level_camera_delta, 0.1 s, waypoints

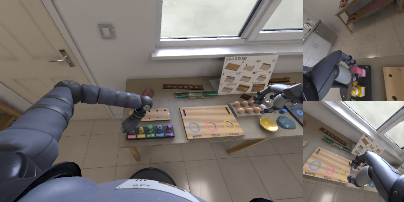R 436 363 251, 0 100 0, 16 0 99, 29, tips 15 25 124, 23 69 125, 6 69 125, -10 40 66, -22 39 59. L -127 634 278, -1 100 2, 83 0 56, 19, tips 15 -28 124, 25 -62 126, 6 -63 125, -10 -42 56, -22 -42 51. Base. Head 9 53. Camera 1505, 0 79 61, 100 0 0

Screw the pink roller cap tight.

R500499500500500500499t500500500i500500500m500499500r500500500l500500500 L500500500501504500486t499485496i498509497m500506498r500499499l500500500 B499500501 E498499
